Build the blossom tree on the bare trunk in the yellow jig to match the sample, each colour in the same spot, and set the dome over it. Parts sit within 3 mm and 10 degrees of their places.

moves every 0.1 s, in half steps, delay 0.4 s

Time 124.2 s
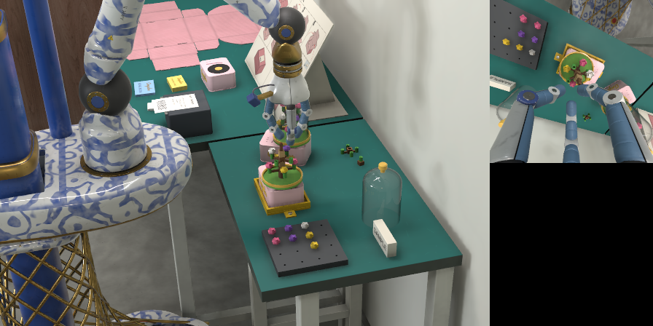C532 R510718629500600500494500600022t500481647i516510647m483510647e442612636

R515568429499538498500
R513564434497536499500
R511558444497530499500e545534483
R507548463499520498500
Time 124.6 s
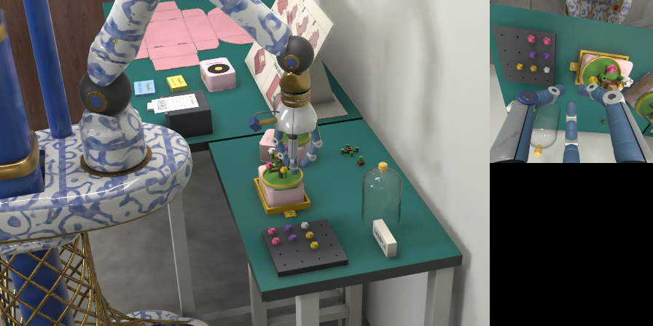C532 R513729615499600501521500598022t500481647i516510647m483510647e450616631

R504534480499512498500
R501518493
R501508497
hold
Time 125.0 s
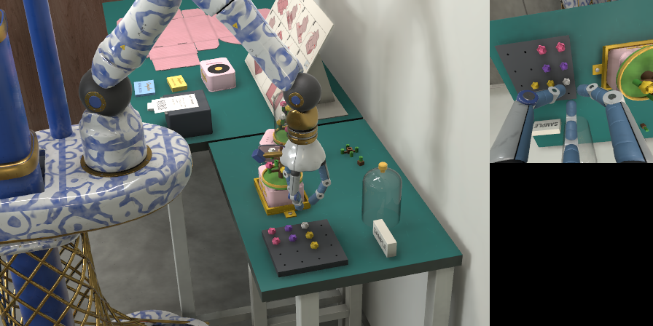C532 R516742602499600500544500590022t500481647i516510647m483510647e461623626

R500500500
hold
hold
R501514502
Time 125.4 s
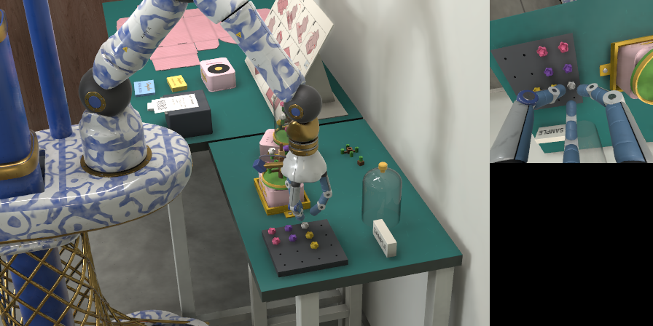C532 R516746600500600500547500588022t500481647i516510647m483510647e464626624

R501528502
R500534500
R500530500
R500522500
R500512500
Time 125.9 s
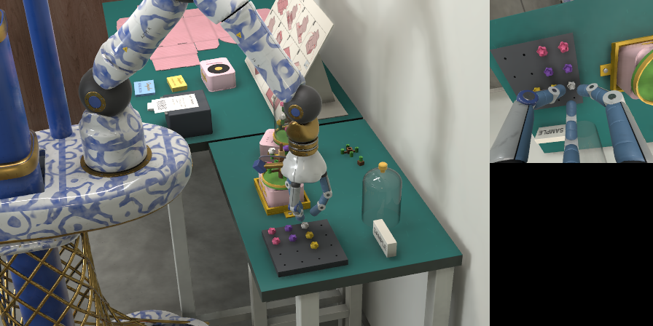C532 R516748601500600500547500588022t500481647i516510647m483510647e466627624

R499506498
hold
R500500500
Rt500503500i497498500m503498500
